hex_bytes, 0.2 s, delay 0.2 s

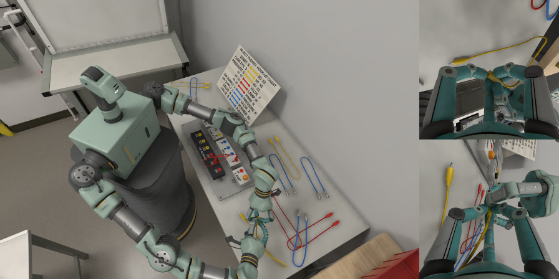R 196 948 247, 33 33 89, 61 -79 6, 6, tips 0 -11 145, 10 5 145, -10 6 144. L 200 965 266, -3 91 -41, 85 -19 -50, 11, tips 0 16 131, 10 -6 131, -11 -6 131. Base. Camera 1044, 0 82 57, 100 0 0

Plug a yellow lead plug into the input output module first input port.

800800800800800800D8C8008377D57D37E67C68307D97C4800800800800800800FFF8007EC7ED7E381C7E682781A7E9800800800
